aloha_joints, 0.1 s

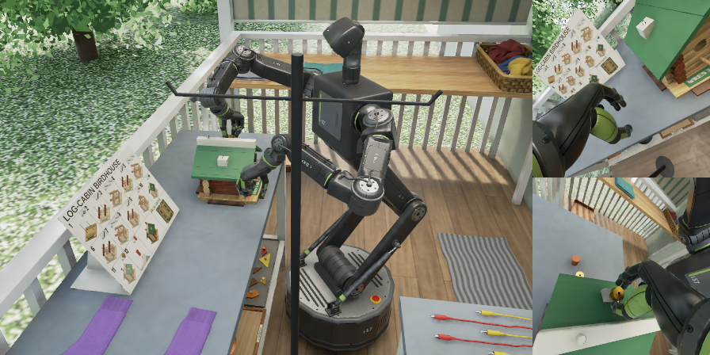R joints 115 22 -116 82 128 -114 -160, 430 -174 200, -1 1 -100, -84 -54 0, 32, tips 15 24 124, 24 70 126, 7 70 126, -10 40 66, -21 39 59. L joints 69 50 -64 121 61 -75 33, 462 134 131, 3 3 -100, -84 54 -1, 37, tips 15 -21 124, 24 -73 125, 7 -73 125, -10 -40 66, -21 -39 60. Torso joints 386. Base. Camera 881 1273 942, -32 -79 -53, -92 39 -3
[1.201, 0.869, -1.114, 2.111, 1.060, -1.304, 0.583, 0.39, 0.015, -0.021, 0.124, 0.024, -0.073, 0.125, 0.007, -0.073, 0.125, -0.010, -0.040, 0.066, -0.021, -0.039, 0.060, 2.009, 0.391, -2.020, 1.431, 2.239, -1.987, -2.787, 0.33, 0.015, 0.024, 0.124, 0.024, 0.070, 0.126, 0.007, 0.070, 0.126, -0.010, 0.040, 0.066, -0.021, 0.039, 0.059, 0.386, 0.000, 0.000, 0.000]

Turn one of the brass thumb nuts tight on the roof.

[1.201, 0.868, -1.114, 2.108, 1.061, -1.304, 0.582, 0.39, 0.015, -0.021, 0.124, 0.024, -0.073, 0.125, 0.007, -0.073, 0.125, -0.010, -0.040, 0.065, -0.021, -0.039, 0.060, 2.009, 0.390, -2.019, 1.431, 2.229, -1.991, -2.803, 0.33, 0.015, 0.024, 0.124, 0.023, 0.071, 0.126, 0.007, 0.070, 0.126, -0.010, 0.041, 0.066, -0.021, 0.040, 0.059, 0.386, 0.000, 0.000, 0.000]
